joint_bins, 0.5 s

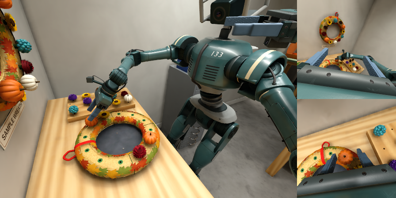R joints 79 24 -85 84 -137 73 70, 640 -102 93, 64 -6 -76, -9 -100 0, 63. L joints 53 50 26 140 -82 86 33, 309 218 470, 71 -70 -7, -70 -71 12, 110. Torso joints 414. Base. Camera 649 443 473, -42 -75 -51, -89 46 5

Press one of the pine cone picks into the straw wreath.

133 194 129 173 147 106 97 126 129 129 127 127 128 128 128 255 127 128 128 128
